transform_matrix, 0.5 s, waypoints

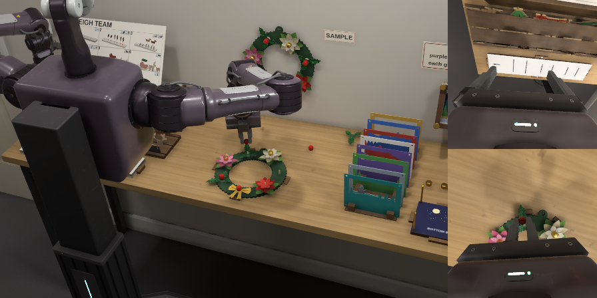R 485 -227 57, 14 5 -99, 35 -94 0, 15. L 372 423 209, 0 0 -100, 0 -100 0, 110. Base. Camera -967 -913 1242, 70 38 -60, 39 -91 -11
right matrix: 0.925 0.355 0.135 0.485 0.351 -0.935 0.047 -0.227 0.143 0.004 -0.990 0.057; gripper: 0.015
left matrix: 1.000 0.000 -0.002 0.372 0.000 -1.000 -0.002 0.423 -0.002 0.002 -1.000 0.209; gripper: 0.110
base: 0.000 0.000 0.000

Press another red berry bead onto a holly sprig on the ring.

right matrix: 0.962 0.238 0.136 0.465 0.235 -0.971 0.035 -0.238 0.141 -0.002 -0.990 0.042; gripper: 0.000
left matrix: 1.000 0.001 -0.001 0.372 0.001 -1.000 -0.001 0.423 -0.001 0.001 -1.000 0.209
base: 0.000 0.000 -0.001
